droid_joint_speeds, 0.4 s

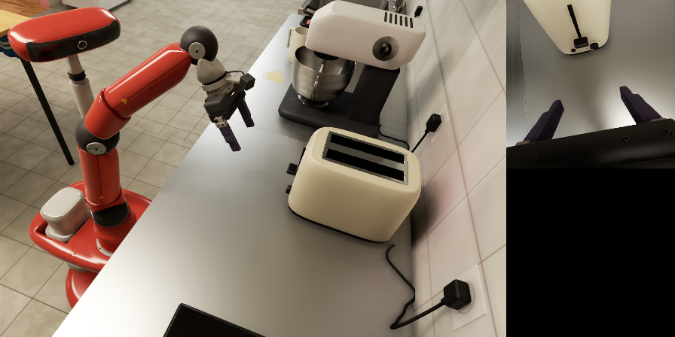R joints 42 7 74 51 -22 100 21, 467 100 1048, 50 0 -86, 0 -100 1, 90. Torso joints 192. Camera 630 -462 1538, -15 68 -72, 94 32 11

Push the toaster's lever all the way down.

done
